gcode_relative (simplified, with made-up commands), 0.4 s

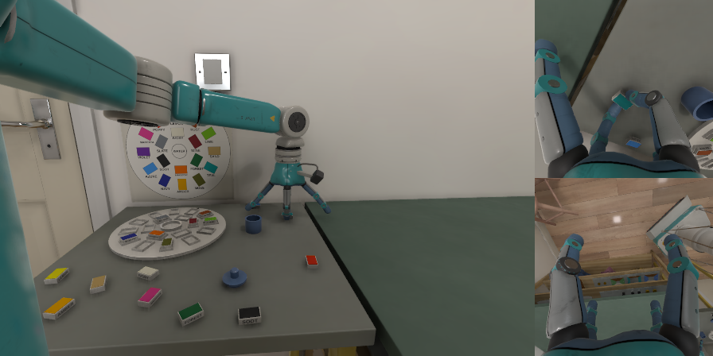R 360 -454 255, 0 0 -100, 0 100 0, 126, tips 0 -73 123, 72 0 123, 0 72 123, -72 0 123. L 538 453 14, 0 0 -100, -74 -67 0, 13, tips 0 12 123, 95 0 109, 0 -14 123, -94 0 110. Base. Head 49 15. Camera 139 70 245, 64 73 -25, 75 -66 0

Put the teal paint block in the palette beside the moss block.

T2 G91 G1 X-17.0 Y2.2 Z29.5 A0.0 B0.1 C-2.9 S0.0
T2 M100 (thumb) 0.0 -2.4 -1.2
T2 M100 (index) -6.2 0.0 4.8
T2 M100 (middle) 0.0 2.9 -1.8
T2 M100 (ring) 6.4 0.0 5.8
